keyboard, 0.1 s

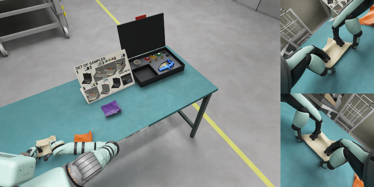R -552 1165 555, -21 98 -3, -55 -9 83, 28, tips 13 19 105, 18 60 105, 4 59 105. L -631 1165 524, 18 98 12, 15 10 -98, 28, tips 12 -19 104, 18 -59 105, 3 -59 105. Base. Camera 1180, 0 75 66, 100 0 0

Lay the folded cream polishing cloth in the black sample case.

R> x4 thumb 0 5 -1 index 0 -2 -1 L> x5 thumb 0 -5 -1 index 0 2 0 middle 0 2 0
